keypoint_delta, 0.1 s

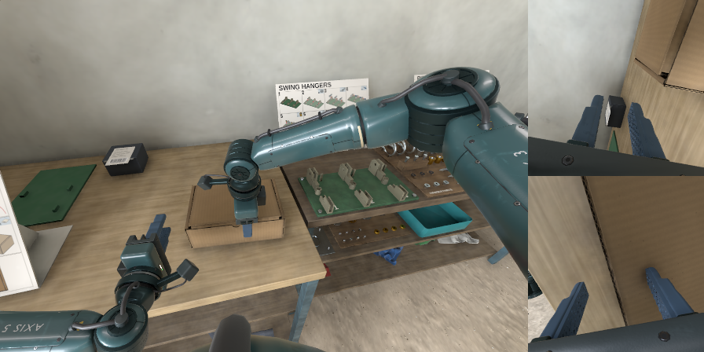R -44 437 362, -3 99 16, -12 -16 98, 69. L -225 392 305, -12 11 99, 2 99 -11, 30. Base. Camera 537, 0 63 77, 100 0 0

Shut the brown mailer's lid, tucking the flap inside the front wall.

R498507519503490469504517462 L501501501499499500499499500 B500500500
